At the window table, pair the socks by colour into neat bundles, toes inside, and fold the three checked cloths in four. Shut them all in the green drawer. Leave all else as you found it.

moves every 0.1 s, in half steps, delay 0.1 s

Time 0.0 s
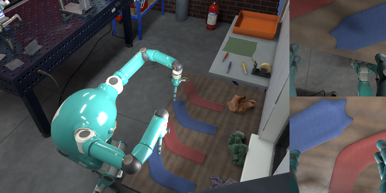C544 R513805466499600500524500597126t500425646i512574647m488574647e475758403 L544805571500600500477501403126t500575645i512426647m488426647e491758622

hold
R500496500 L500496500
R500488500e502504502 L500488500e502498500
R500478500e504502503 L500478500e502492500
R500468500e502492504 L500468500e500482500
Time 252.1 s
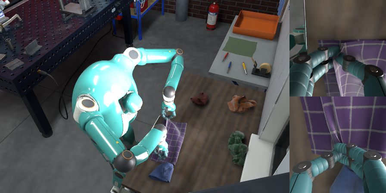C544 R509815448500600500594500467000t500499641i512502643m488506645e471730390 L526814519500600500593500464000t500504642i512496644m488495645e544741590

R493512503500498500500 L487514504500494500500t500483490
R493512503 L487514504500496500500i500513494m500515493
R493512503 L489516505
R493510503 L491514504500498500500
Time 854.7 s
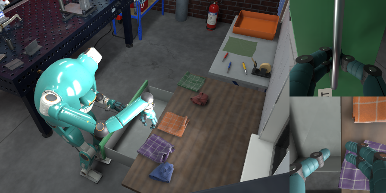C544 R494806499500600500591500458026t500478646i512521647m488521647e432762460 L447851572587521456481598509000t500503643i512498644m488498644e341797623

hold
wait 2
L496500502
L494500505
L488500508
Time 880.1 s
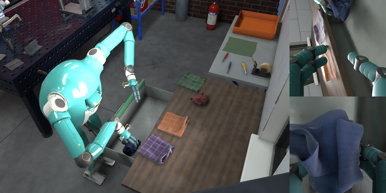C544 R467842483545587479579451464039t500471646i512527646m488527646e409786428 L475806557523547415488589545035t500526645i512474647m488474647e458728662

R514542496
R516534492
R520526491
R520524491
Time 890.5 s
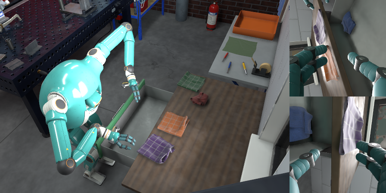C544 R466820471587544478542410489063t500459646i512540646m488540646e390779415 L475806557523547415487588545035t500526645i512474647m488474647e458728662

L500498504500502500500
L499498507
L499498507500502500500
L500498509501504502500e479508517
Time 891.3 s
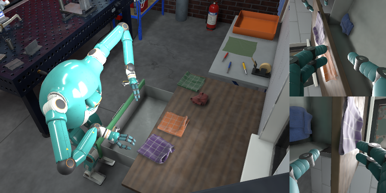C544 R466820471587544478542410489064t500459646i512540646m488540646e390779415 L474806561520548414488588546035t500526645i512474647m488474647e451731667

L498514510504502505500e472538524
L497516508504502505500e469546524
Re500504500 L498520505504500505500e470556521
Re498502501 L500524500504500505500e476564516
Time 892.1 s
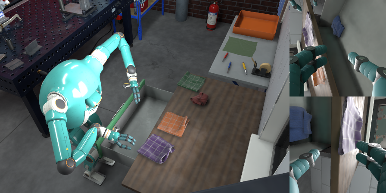C544 R466820471587544478542410489064t500459646i512540646m488540646e390779415 L474816561516555418482584552035t500526645i512474647m488474647e440754674

L509528463506494504500e509586478
R499500498 L509524454506494504500e519584469
L510520447504494503500e523582460
L512516441503492501500e528580451
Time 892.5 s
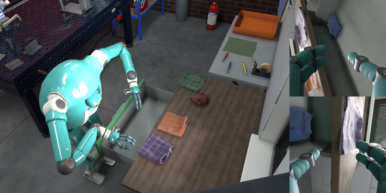C544 R466820471587544478542410489064t500459646i512540646m488540646e390779415 L476822552519558421477581554035t500526645i512474647m488474647e442774669

L512508437504492498500e533574444
L510500433501492497500e538566440
L509494431500492496500e540558435
L508488432500492496500e541550432
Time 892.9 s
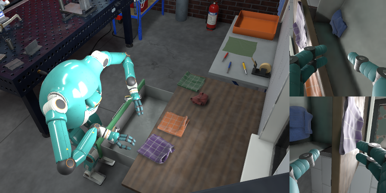C544 R466820471587544478542410489064t500459646i512540646m488540646e390779415 L479824537524559423475581553035t500526645i512474647m488474647e449790657

L506482433497492495500e538542431
L505480436496492495500e537534434
L503476441496492495500e536526436
L502474448497492495500e532520441
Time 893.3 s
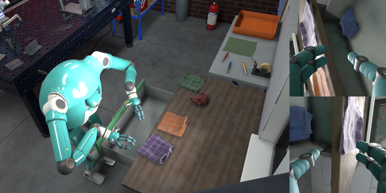C544 R466820471587544478542410489064t500459646i512540646m488540646e390779415 L481819523532556423475583550035t500526645i512474647m488474647e458800643

L500474453495494494500e527514445
L497476461495496494500e522510454
L496478469496496495500e519508460
L497480475496496497500e514504469
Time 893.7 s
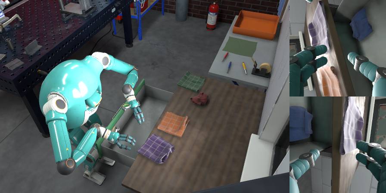C544 R466820471587544478542410489064t500459646i512540646m488540646e390779415 L481814513538552423477585546035t500526645i512474647m488474647e464803631

L499488483e509502478
L500494491499498498500e506500488
hold
L499498498
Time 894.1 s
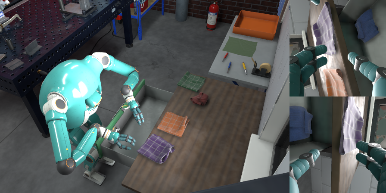C544 R466820471587544478542410489064t500459646i512540646m488540646e390779415 L481812510540550423477586545035t500526645i512474647m488474647e467804626

hold
hold
L505504497496502500500t500505500i500496500m500496500
L512508497492504497500t500509500i500492500m500492500
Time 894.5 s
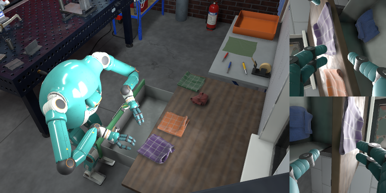C544 R466820471587544478542410489064t500459646i512540646m488540646e390779415 L481811510540550423477587544036t500527645i512474647m488474647e467804625

L517514494488506494500
L523516492484508494500
L526518490481508493500
L526518490482508491500
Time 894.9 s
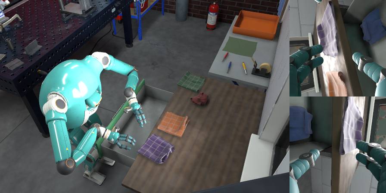C544 R466820471587544478542410489064t500459646i512540646m488540646e390779415 L485814508538541417482591537051t500535645i512466647m488467647e464804629

L524518491483508492500
L524518491483508492500
L519514493487506495500
L514510496489504496500
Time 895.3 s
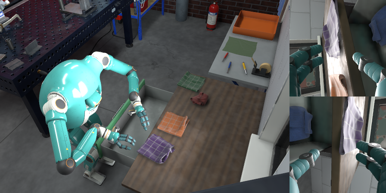C544 R466820471587544478542410489064t500459646i512540646m488540646e390779415 L491818506534528410490596526052t500535645i512466647m488466647e461805632

hold
L502502499
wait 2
R504500498 L502500499503498501500t500501500i500498500m500498500
R507500497501500502500 L504500500505496502500t500504500i500496500m500495500
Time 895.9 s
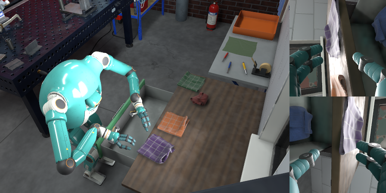C544 R466820471587544478542410489064t500459646i512540646m488540646e390779415 L492819505534524409492597523052t500535645i512466647m488466647e460806632

R509500496 L510502502507492506500i500496500
R511502495499500503500 L512502503510490506500t500504500i500496500m500496500
R513502494499500503500 L513500500512490506500t500505500i500495500m500495500
R513500494502500504500 L513500500513490505500
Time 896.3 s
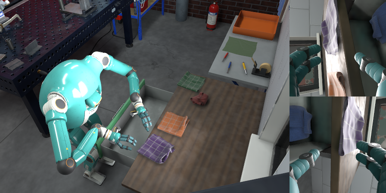C544 R468820470587545478543411489064t500459646i512540646m488540646e391778415 L494819506537530412487595527059t500539645i512462647m488462647e461806631

R510500493 L512502501512490506500t500506500i500494500m500494500
R510502493502500504500m500499500 L512502503512488507500t500504500i500496500m500496500
R512502492 L512502503512488507500t500506500i500494500m500494500
R513500494501500502500 L514502502512490506500t500503500i500496500m500497500
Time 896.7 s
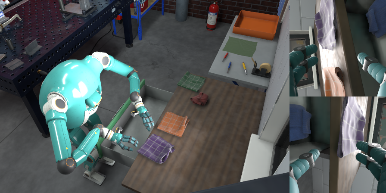C544 R470821469585547478546412488064t500459646i512540646m488540646e391777415 L497820506543540419480592534071t500544645i512457647m488457647e464805627

R513500494501500502500 L514502502512490506500t500506500i500494500m500494500
R513500494500500504500 L513500500512488506500t500504500i500496500m500496500
R510502493 L512502501512490506500t500507500i500494500m500493500
R510504493502500504500 L513504498512490506500t500503500i500497500m500497500
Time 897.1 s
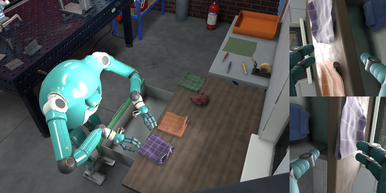C544 R473821467584549478547413488063t500459646i512540646m488539646e392775415 L500820507547548426473588540082t500550645i512451647m488451647e467805623

R511504495 L514510496513490505500t500506500i500493500m500494500
R511504495502500504500 L511514490513492505500t500502500i500497500m500498500
R511506495e511490499 L510516489512494506500t500507500i500493500m500493500
R511506495500500504500e511490499 L510516489512494506500t500502500i500498500m500497500
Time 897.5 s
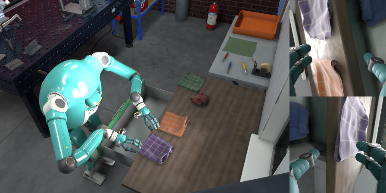C544 R475822466583551479550414487063t500459646i512540646m488539646e393774414 L503823506550557434467582546093t500555645i512445647m488446647e470805617

R509508496 L510516489512494506500t500507500i500493500m500492500
R509506496502500504500 L510514489511494504500t500502500i500498500m500497500
R509508496502500504500 L510516489512492503500t500508500i500492500m500493500
R509506496502500504500 L510516489512492503500t500503500i500497499m500498499
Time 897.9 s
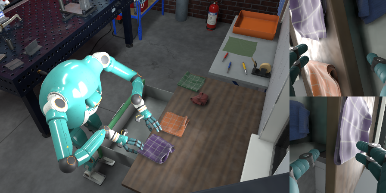C544 R478823465582554479552416486063t500459646i512540646m488539646e395773415 L505826504550564442461577551104t500561645i512440647m488440647e472805611

R507506497 L509512491509494505500t500506500i500494499m500494499e512492474
R505504497501500502500 L506510495506496504500
Lt500503500m500496500
hold
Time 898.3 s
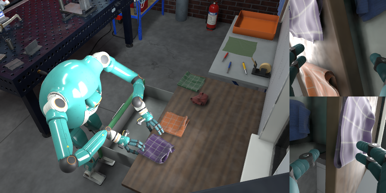C544 R479825464581555479554417486063t500459646i512540646m488539646e395773415 L507829502551569449457572554115t500567645i512435646m488435646e474804605

hold
hold
L499500494t500499500m500501500
R500502500 L497500488499500503500
L491500482
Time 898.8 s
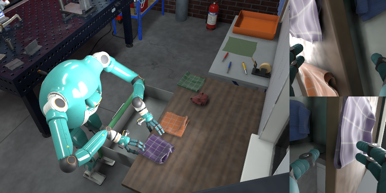C544 R479825465581556479554417486063t500459646i512540646m488539646e395773415 L507829502551569449457572554118t500568645i512434646m488433647e474804604

R500504500 L490498478497498504500
R500504500 L491498476
R500504500 L490500474497498504500
R501504502 L490500474497498504500
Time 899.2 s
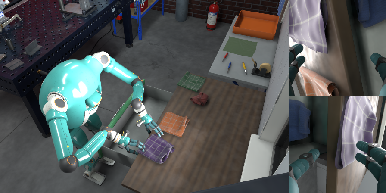C544 R479825464581556479554417486063t500459646i512540646m488539646e395773415 L505829497550570448455572553117t500567645i512434646m488434647e474805600

R501504502 L489500477497498504500
R500506500 L492504484
R500506500 L496508491498500501500
R500506500 L500508496
